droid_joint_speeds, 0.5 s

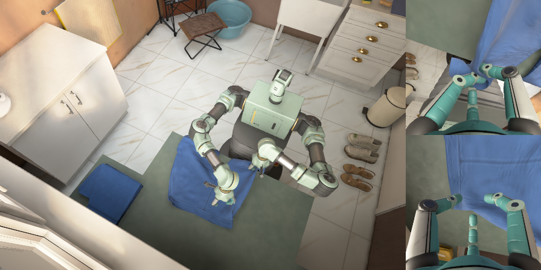R joints 107 11 -98 73 -113 105 50, 586 -28 921, 13 0 -99, -92 38 -12, 48, tips 0 -32 146, 28 16 147, -28 16 146. L joints 107 24 -85 128 -106 108 32, 333 63 913, 0 -1 -100, 79 -62 0, 18, tips 0 17 144, -17 9 134, -11 -9 141. Torso joints 216. Base. Camera 929 46 2183, -44 -23 -87, -47 88 0

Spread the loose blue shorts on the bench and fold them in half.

[-0.06, -0.28, -0.02, -0.41, -0.01, -0.02, 0.05, 0.65, 0.000, -0.002, 0.000, 0.002, 0.002, 0.000, 0.000, 0.000, 0.000, 0.00, 0.00, 0.00, 0.00, 0.00, 0.00, 0.00, 0.88, 0.000, 0.000, 0.000, 0.000, 0.000, 0.000, 0.000, 0.000, 0.000, 0.000, 0.000, 0.000, 0.000]
